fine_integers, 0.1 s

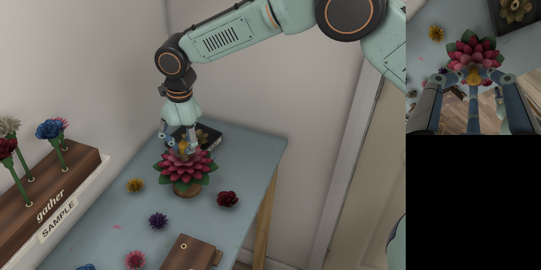R 530 284 160, 1 1 -100, -62 -79 -1, 22, tips 0 -19 147, 17 10 147, -16 10 146. Base. Camera -55 692 790, 60 -48 -65, -65 -76 -3
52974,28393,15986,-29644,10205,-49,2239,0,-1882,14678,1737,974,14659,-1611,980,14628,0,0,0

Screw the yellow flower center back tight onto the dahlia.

52978,28394,15899,-29900,9425,-47,2336,0,-2082,14678,1937,1074,14659,-1811,1080,14628,1,1,0
